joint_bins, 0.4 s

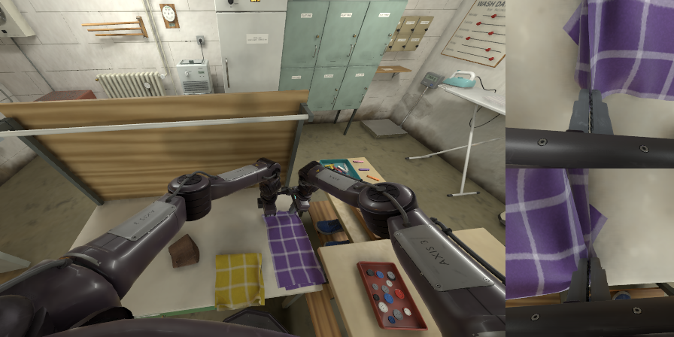R joints 75 5 -123 34 -52 28 25, 599 -111 826, -5 19 -98, 96 27 0, 2. L joints 67 -2 -91 38 -71 -14 54, 551 8 846, 0 0 -100, -96 -28 0, 2. Torso joints 837. Base. Head 9 45. Camera 139 12 1550, 70 11 -71, 15 -99 0

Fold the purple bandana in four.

143 150 140 177 119 96 139 7 130 134 131 146 121 121 140 7 128 128 128 128 128 128
